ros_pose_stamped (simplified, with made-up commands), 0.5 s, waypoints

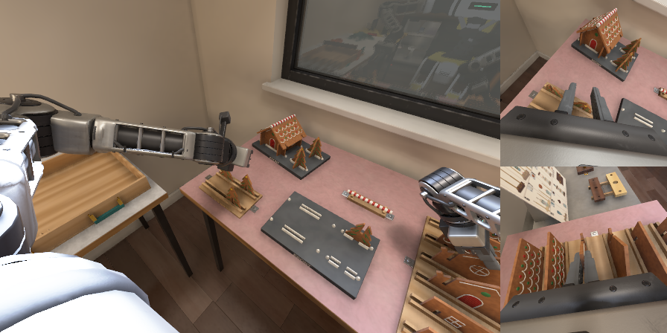R 549 -311 104, -12 -76 -64, -99 15 0, 5. L 517 314 161, 74 10 -67, 14 -99 0, 28. Base. Camera 112 43 564, 63 38 -68, 51 -86 0
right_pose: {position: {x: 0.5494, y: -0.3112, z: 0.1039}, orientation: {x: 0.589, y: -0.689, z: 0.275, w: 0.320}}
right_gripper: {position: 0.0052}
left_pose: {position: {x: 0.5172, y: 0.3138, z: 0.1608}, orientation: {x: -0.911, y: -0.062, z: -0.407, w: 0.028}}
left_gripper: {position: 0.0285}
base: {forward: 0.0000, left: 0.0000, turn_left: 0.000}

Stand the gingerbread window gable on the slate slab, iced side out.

right_pose: {position: {x: 0.5520, y: -0.2816, z: 0.1563}, orientation: {x: 0.696, y: -0.596, z: 0.304, w: 0.260}}
right_gripper: {position: 0.0000}
left_pose: {position: {x: 0.5169, y: 0.3137, z: 0.1612}, orientation: {x: -0.911, y: -0.062, z: -0.407, w: 0.028}}
